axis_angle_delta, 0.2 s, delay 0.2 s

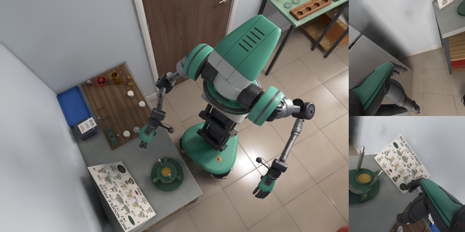R 468 -191 302, 1 -11 -99, 100 4 0, 72, tips 15 4 125, 24 91 126, 6 90 125, -10 40 66, -22 39 59. L 226 441 121, -1 -1 -100, -98 -18 1, 96, tips 15 12 123, 21 -101 126, 4 -106 126, -13 -107 122, -28 -104 102. Base. Camera 629 234 1609, -26 -29 -92, -66 75 -5

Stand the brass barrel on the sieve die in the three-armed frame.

right position: -3.4 -9.2 -2.3; rotation: 0.12 0.00 -0.99 7.6; gripper: 7.2; thumb: 0.0 0.0 0.0; index: 0.1 0.0 0.0; middle: 0.0 0.0 0.0; ring: 0.0 0.1 -0.1; little: 0.0 -0.1 0.0
left position: 0.0 0.0 0.0; thumb: 0.0 0.0 0.0; index: 0.0 -0.4 -0.1; middle: 0.0 0.0 0.0; little: 0.0 0.0 0.0
base: 0.0 0.0 0.0
